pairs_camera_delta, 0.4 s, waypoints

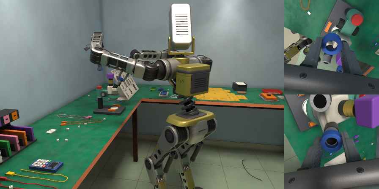R -154 -117 1556, -51 80 32, -84 -55 3, 35. L -292 -186 1457, 1 97 26, -4 -26 96, 35. Base. Camera 540, -1 -97 -26

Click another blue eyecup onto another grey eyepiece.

R: position x=+2 y=-2 z=-2 rotation rx=-0.3 ry=+0.0 rz=-0.4 grip=-35 | L: position x=-3 y=+1 z=+1 rotation rx=+0.0 ry=+0.0 rz=-0.2 grip=-34 | base forward=+0 left=+0 turn_left=+0.0
